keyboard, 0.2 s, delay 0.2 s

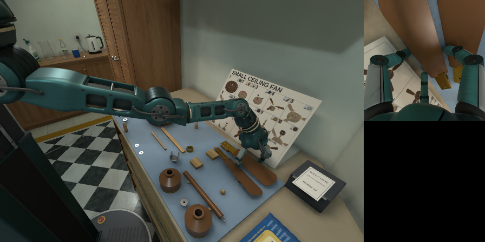R 259 533 484, 8 99 6, -91 5 40, 77, tips 0 -42 153, 48 28 153, -37 21 153. Base. Camera 566, -1 58 81, 100 2 0

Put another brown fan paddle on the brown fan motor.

> x3 index -6 -4 1
